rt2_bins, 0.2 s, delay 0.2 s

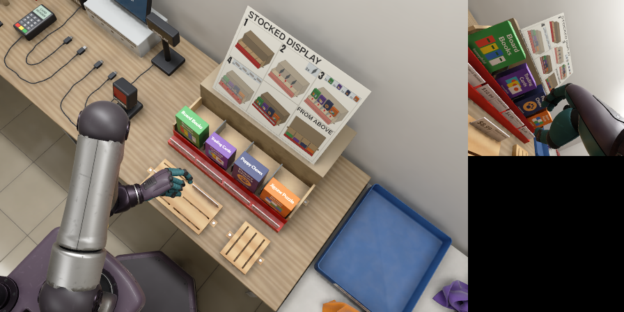R 428 48 191, 41 -60 -69, 85 -2 53, 40, tips 15 19 124, 23 74 125, 6 74 125, -10 40 66, -21 39 59. Base. Camera 229 -215 1322, 31 17 -94, 61 -79 7

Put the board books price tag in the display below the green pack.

1 128 128 128 128 128 128 150 128 128 128 128 128 128 128 128 128 128 128 128 128 128 128 128 128 128
